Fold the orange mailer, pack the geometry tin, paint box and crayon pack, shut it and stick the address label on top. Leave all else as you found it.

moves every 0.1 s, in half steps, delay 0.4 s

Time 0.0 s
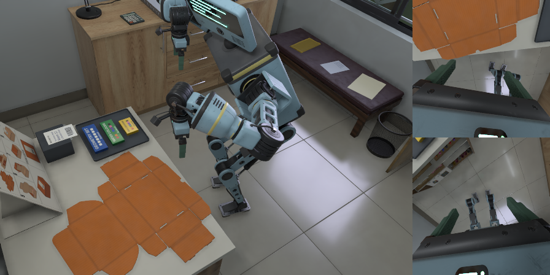C545 R480715580499600500475500597110e463675654 L489723459500600500475500597110e559694440

hold
B501501502
B503505508
B507511515
B510517522
B513522529
B516526535
B518529540
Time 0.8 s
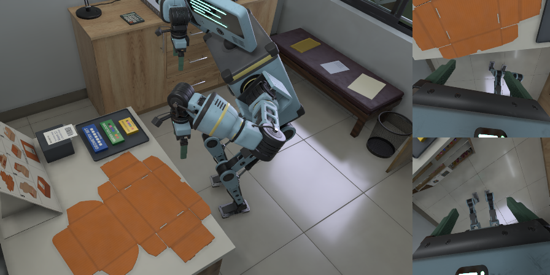C545 R479715575499600499473501596110e461675649 L491722455500600500472500596110e562694438

B519532544
B520535547
B521536549
B521536550
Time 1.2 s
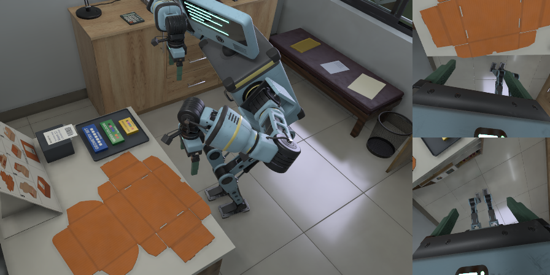C545 R477715553500600499463500593110e451675624 L502723434500600500463500593110e574694425

B521536550
B520535548
B519533545
B518531541
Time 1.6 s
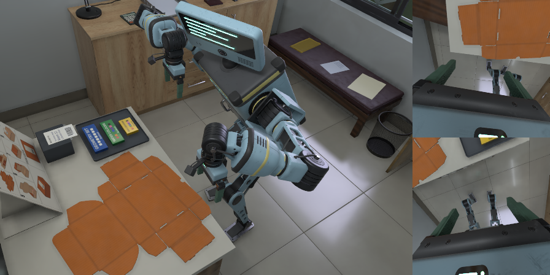C545 R479715521500600499449500586110e443675588 L521723408500600501449500586110e594694409

B516527537
B514522531
B511518525
B508513518
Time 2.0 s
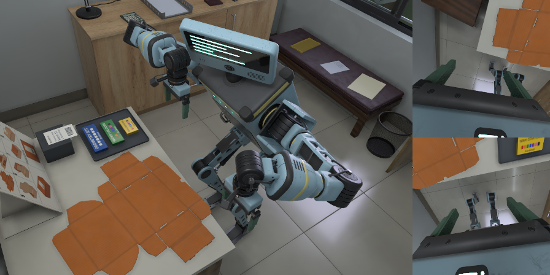C545 R485715492500600499438500578110e440675553 L543723386500600501437500578110e614694398

B504507510
hold
hold
hold
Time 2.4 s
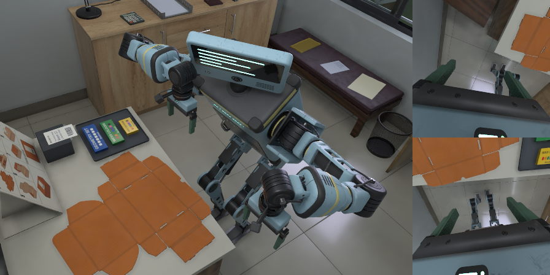C545 R491715476500600500432500573110e440675534 L557723375500600501431499573110e627694392

hold
hold
hold
hold
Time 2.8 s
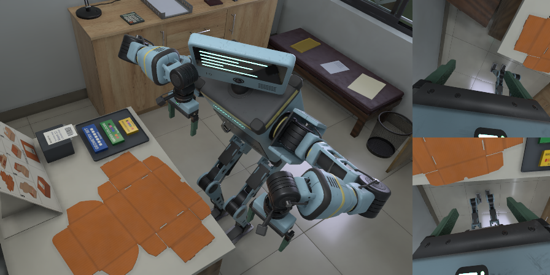C545 R491715476500600499431500573110e440675533 L557722375500600501431500572110e628694392

L470508505500500500460e477502491
L438518508500500500460e455498484
L416524510500500500460
L406526512500500500468
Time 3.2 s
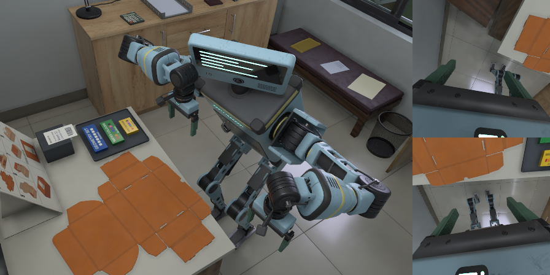C545 R491715476500600499431500573110e440675533 L557723374500600501431500572110e628694392

L403528515
L403526515
L402526513
L400528513e412492500
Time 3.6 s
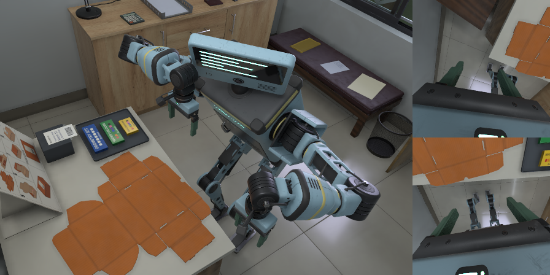C545 R491715476500600499431500573110e440675532 L541727376501600501431500572063e614692388

L402528513e413492506
L402528513e408500509
L400528513e405506514
L403528515e406508520
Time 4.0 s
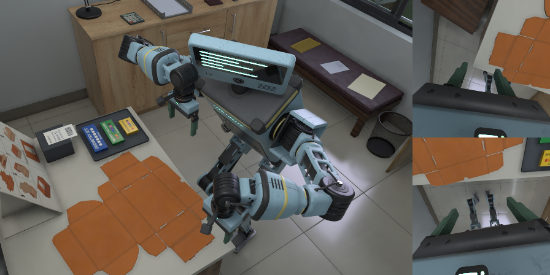C545 R491715475500600499431500573110e440675532 L519734379501600501431500572060e594690387

L403528515e408508528
L404526512
L416522510
L432520508
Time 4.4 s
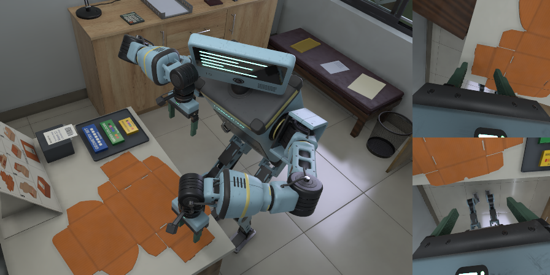C545 R491715475500600499431500573110e440675532 L497740382501600501431500572060e573691390

L462512505499502502500
hold
hold
hold
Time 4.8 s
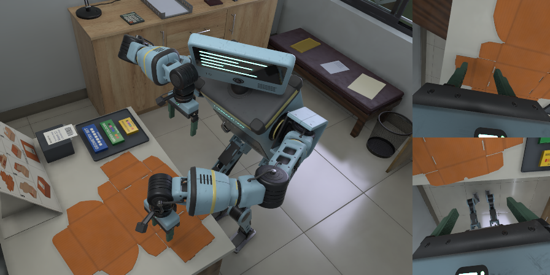C545 R491715476500600499431500573110e440675532 L478745385501600501431500572060e554694398

hold
hold
R504500499500500498500
R508502498499500494500
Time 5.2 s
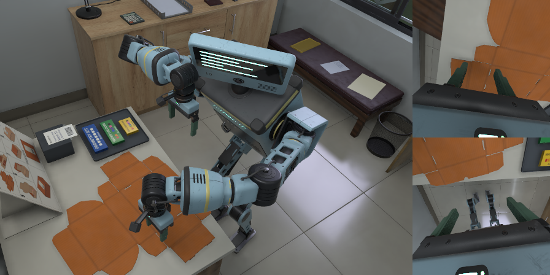C545 R491715476500600499431500573110e440675532 L477745385500600500432500573060e553695398

R512504499500502492500
R518504498499502488500e499502502 L498500500
R526502496498502484500e497502505
R530502497499504480500e495506503
R535502494498506476500e493510504
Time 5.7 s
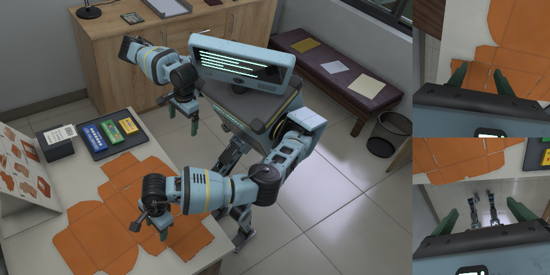C545 R492715475503600499432503573110e440676532 L477745385500600500432500573060e553695398

R539500493497508472500e493512504
R544496494498508467500e491516504
R547490491500510465500e491514504
R551486488499512461500e491516504
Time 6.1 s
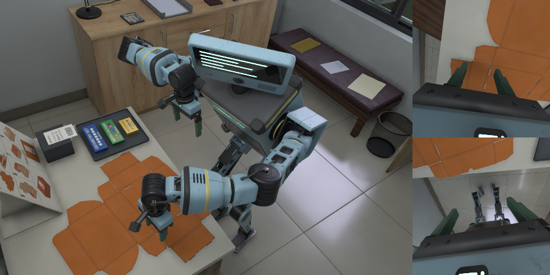C545 R498716475516599498434512575110e439676533 L477745385500600500432500573060e553695398

R550480486500514457500e489520507
R550474484502516454500e490518509
R549466480501520452500e490518509
R546458477503522450500e491518506
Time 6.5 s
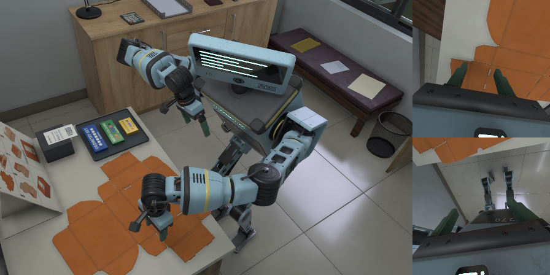C545 R508714473540592495445528579110e437680534 L477745385500600500432500573060e553695398

R539452472504524448500e489524507
R531446466506528447500e487528507
R521440460508530445500e488526509
R510436455509532442500e490524509
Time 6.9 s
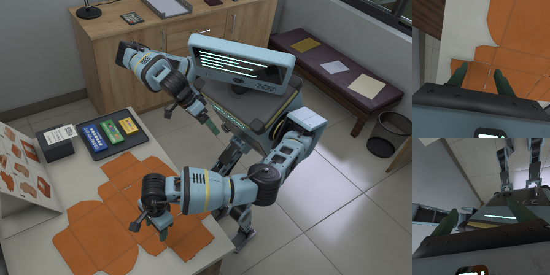C545 R519708469568572488469543585110e435683535 L477745385500600500432500573060e553695398

R494438450511536444500e488528511
R478438443515540441500e489528513
R463444439517542441500e489526515
R446452435519544442500e489528515
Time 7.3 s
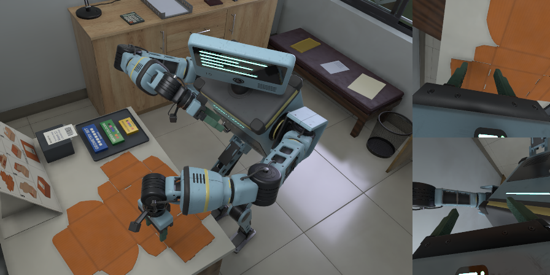C545 R525695461588541474506543590110e433689537 L477745385500600500432500573060e553695398

R429462433521546442500e491526514
R416476431525548441500
R405490430531548439500
R399504429538546435500
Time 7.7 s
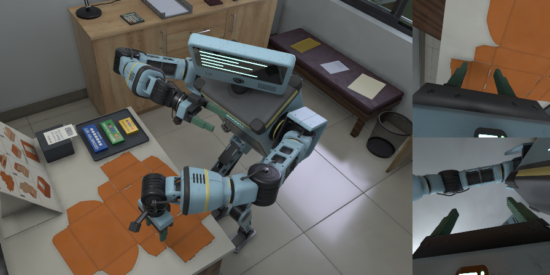C545 R519682448586505450548519585110e430695540 L477745385500600500432500573060e553695398

R397520428546546425500
R401536427554544415500
R411548428556540409500
R428554439552536408500
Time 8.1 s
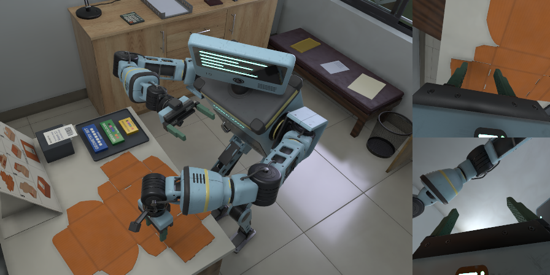C545 R500678432560485421574473561110e429700542 L477745385500600500432500573060e553695398

R442556448547534411500e508502463
R453560458543536414500e510492463
R461562466540538419500e512490464 Le500500500
R465568475537538421500e513494466 Le500502500
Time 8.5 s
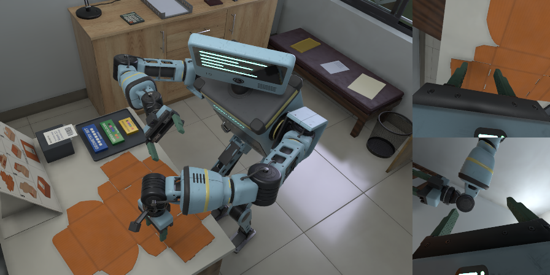C545 R479686417524495403547414516110e430702537 L477745385500600500432500573060e553695398

R471570482536540426500e513494468 Le498500500
R475570491535544430500e513494470
R480570501533546433500e513492470 Le498498500
R481570508532548437500e514494474 Le502500500
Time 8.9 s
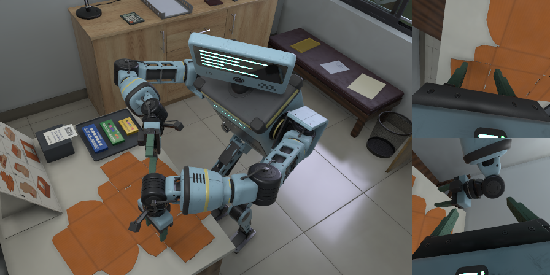C545 R469700408501519402484403481110e432701529 L477746385500600500432500573060e553695398

R481570517534550443500e513494476
R481566525535552447500e511496479 Le498498500
R481564533533554449500e510496481 Le498500500
R481560541532554453500e507496488
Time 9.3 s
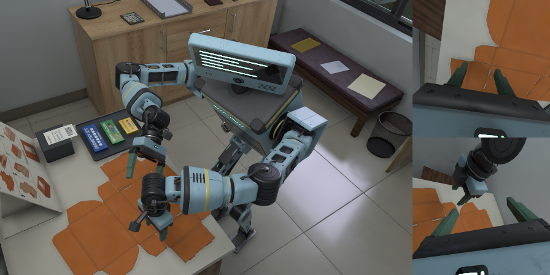C545 R464716407488547413429434474110e435700522 L477745385500600500432500573060e553694398

R480552546534554459500e507498488
R483546549534554463500e507498488
R488540552533552466500e506498490
R490532552530548470500e503496495 Le500500500
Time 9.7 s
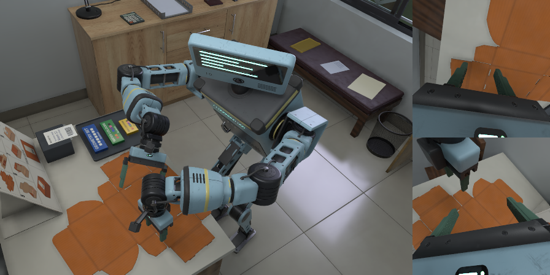C545 R459731413482574435404474497110e437699519 L477746385500600500432500573060e553694398

R494528551529544475500e503500495
R496518546527540477500e503500495
R499514541526534481500e503498497
R502510536521530485500e503496495
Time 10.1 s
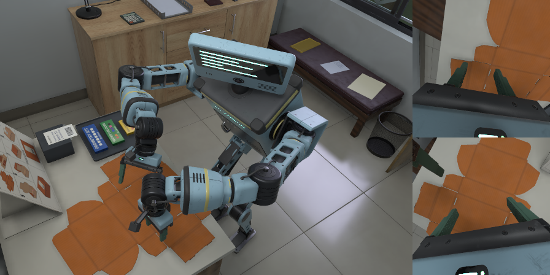C545 R456741424485592463406498533110e439699517 L477745385500600500432500573060e553694398

R502508533520526487500
R500502527516520490500 L500498500
R503502522513516493500
R504500516509512494500
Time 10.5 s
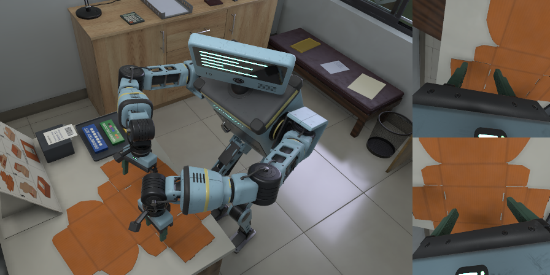C545 R455745434493599486419503559110e439698516 L477746385500600500432500573060e553695398

R500500510507508496500
hold
hold
R500500500500500500500
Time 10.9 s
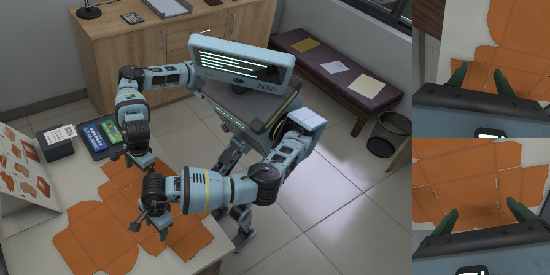C545 R456745440499600497429501571110e439698516 L477745385500600500432500573060e553694398

R500502500 L500502500
Re500494500 Le500496500
R500502500e500488502 Le498494500
Re500486502 Le498490500
Re500488502 L500504500e496490501
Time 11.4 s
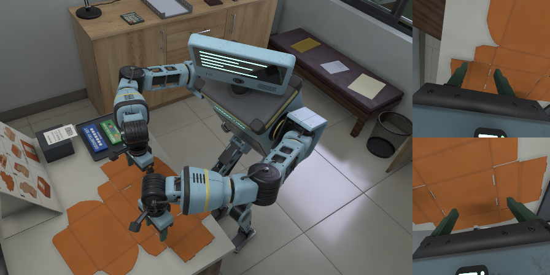C545 R456745441500600500431500573110e439699516 L477745385500600500432500573060e553694398

R500500500e502482501 Le499482502
Re502484501 L500506500e497484503
Re504480499 Le499480504
Re504480501 Le499480504
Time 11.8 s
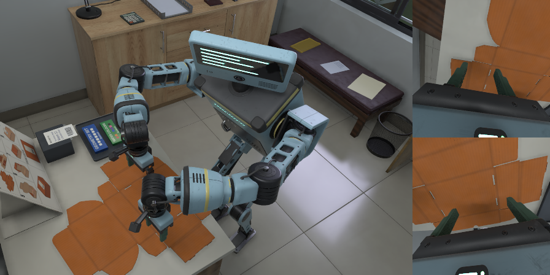C545 R456745441500600500431500573110e440695516 L477745385500600500432500573060e553692399

Re506478501 Le497480507
Re506478501 Le497482507
Re506480501 Le497482507
R500500500e506482501 Le497484507
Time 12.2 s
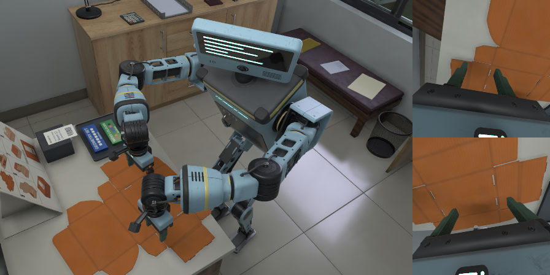C545 R456746441500600500431500573110e440691516 L477746385500600500432500573060e553688399

Re506484501 L500498500e497486507
Re506486501 L500496500e497488507
R502498500 Le499492504
R500498500
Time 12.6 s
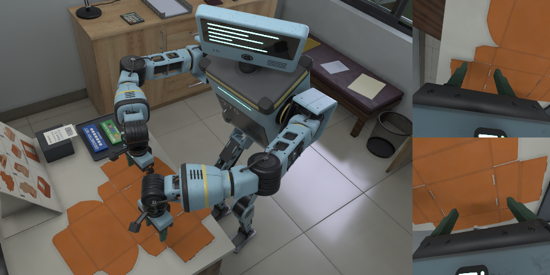C545 R456746441500600500431500573110e442687517 L477746385500600500432500573060e552684401

hold
hold
hold
hold
